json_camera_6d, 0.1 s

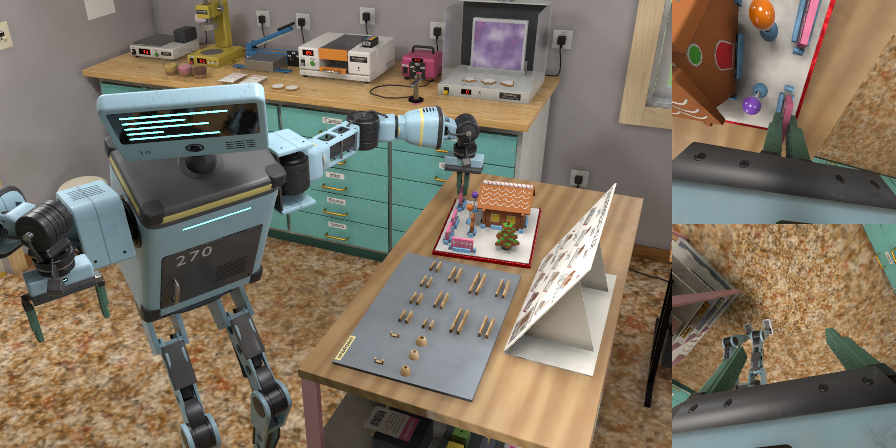R -492 184 1256, 4 87 49, -83 30 -47, 110. L 392 -102 2089, 4 87 49, -94 -14 31, 7. Base. Camera 1012, -4 -87 -49
{"right": {"position": [-0.492, 0.184, 1.256], "rotation": [0.555, 0.383, -0.738, -0.830, 0.302, -0.468], "gripper": 0.110}, "left": {"position": [0.392, -0.102, 2.089], "rotation": [-0.339, 0.477, -0.811, -0.940, -0.137, 0.312], "gripper": 0.007}, "base": [0.000, 0.000, 0.000]}

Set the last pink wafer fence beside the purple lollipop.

{"right": {"position": [-0.492, 0.184, 1.256], "rotation": [0.555, 0.383, -0.738, -0.830, 0.302, -0.468], "gripper": 0.110}, "left": {"position": [0.392, -0.099, 2.089], "rotation": [-0.339, 0.477, -0.811, -0.940, -0.137, 0.312], "gripper": 0.000}, "base": [0.000, 0.000, 0.000]}
